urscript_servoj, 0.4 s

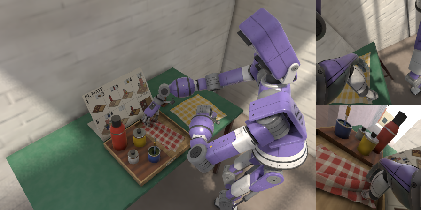R joints 65 12 -47 44 68 -53 -46, 598 -57 38, 0 1 -100, 55 83 1, 38, tips 15 20 124, 21 73 125, 4 73 126, -12 74 122. L joints 63 22 -86 111 62 -57 -21, 254 -102 79, -1 0 -100, 25 97 -1, 73, tips 15 -3 125, 21 -90 126, 4 -90 126, -12 -91 122. Torso joints 506. Base. Camera 246 915 1154, 22 -69 -68, -95 -31 0
servoj([1.1400, 0.2056, -0.8204, 0.7714, 1.1795, -0.9206, -0.8048]) # right
rq_move(155) # right
set_thumb([0.015, 0.020, 0.124]) # right
set_index([0.021, 0.073, 0.125]) # right
set_middle([0.004, 0.073, 0.126]) # right
set_ring([-0.012, 0.074, 0.122]) # right
servoj([1.0972, 0.3865, -1.4930, 1.9395, 1.0906, -0.9986, -0.3706]) # left
rq_move(62) # left
set_thumb([0.015, -0.003, 0.125]) # left
set_index([0.021, -0.090, 0.126]) # left
set_middle([0.004, -0.090, 0.126]) # left
set_ring([-0.012, -0.091, 0.122]) # left
set_torso([0.506])
set_base([0.000, 0.000, 0.0000])

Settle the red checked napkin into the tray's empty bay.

servoj([1.1395, 0.1905, -0.8151, 0.7293, 1.1875, -0.9039, -0.8387]) # right
set_thumb([0.015, -0.002, 0.125]) # left
set_index([0.021, -0.091, 0.126]) # left
set_middle([0.004, -0.091, 0.126]) # left
